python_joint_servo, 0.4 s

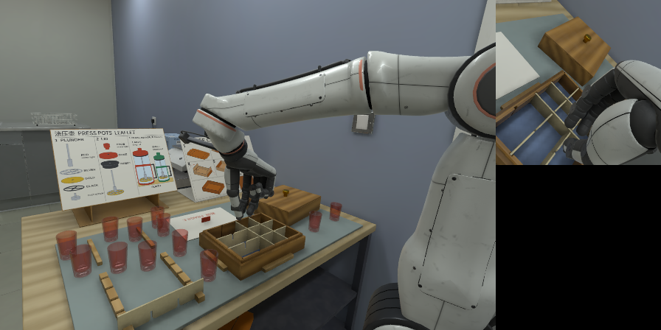R joints -15 -11 115 -69 96 70, 483 -34 999, 0 -4 -100, 26 -96 4, 12, tips 21 50 176, 34 83 178, 9 83 178, -14 57 93, -31 56 84. Torso joints 370. Base. Camera 4 405 1278, 71 -66 -23, -67 -74 6
arm.servo_j([-0.262, -0.188, 2.000, -1.200, 1.667, 1.213])
arm.gripper.move(0.012)
arm.move_thumb(0.021, 0.050, 0.176)
arm.move_index(0.034, 0.083, 0.178)
arm.move_middle(0.009, 0.083, 0.178)
arm.move_ring(-0.014, 0.057, 0.093)
arm.move_little(-0.031, 0.056, 0.084)
torso.move(0.370)
base.move(0.000, 0.000, 0.000)

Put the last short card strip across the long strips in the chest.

arm.servo_j([-0.386, -0.296, 2.090, -1.147, 1.543, 1.122])
arm.gripper.move(0.013)
arm.move_thumb(0.021, 0.049, 0.176)
arm.move_ring(-0.014, 0.058, 0.093)
arm.move_little(-0.030, 0.056, 0.084)
